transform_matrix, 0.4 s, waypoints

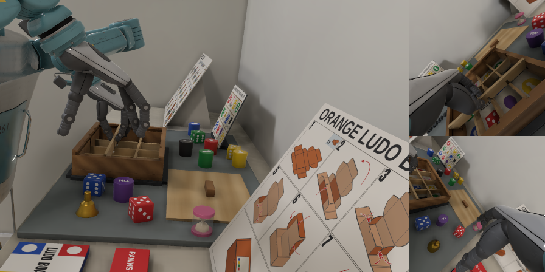R 455 -322 185, 0 0 -100, 94 34 0, 96, tips 15 -12 123, 21 106 124, 4 106 125. L 426 17 74, 6 2 -100, -100 3 -6, 1, tips 16 -40 124, 21 -56 125, 4 -56 125. Base. Camera 557 -915 347, 10 96 -26, 99 -8 10
right matrix: -0.337 0.942 0.000 0.455 0.942 0.337 0.000 -0.322 0.000 0.000 -1.000 0.185; gripper: 0.096; thumb: 0.015 -0.012 0.123; index: 0.021 0.106 0.124; middle: 0.004 0.106 0.125
left matrix: -0.029 -0.998 0.057 0.426 -0.999 0.030 0.023 0.017 -0.024 -0.056 -0.998 0.074; gripper: 0.001; thumb: 0.016 -0.040 0.124; index: 0.021 -0.056 0.125; middle: 0.004 -0.056 0.125
base: 0.000 0.000 0.000

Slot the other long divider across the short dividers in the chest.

right matrix: -0.337 0.942 0.001 0.455 0.942 0.337 0.000 -0.322 0.000 0.001 -1.000 0.185
left matrix: -0.029 -0.998 0.059 0.426 -0.999 0.030 0.023 0.017 -0.024 -0.058 -0.998 0.068; gripper: 0.000; thumb: 0.018 -0.053 0.119; index: 0.020 -0.046 0.121; middle: 0.004 -0.052 0.123
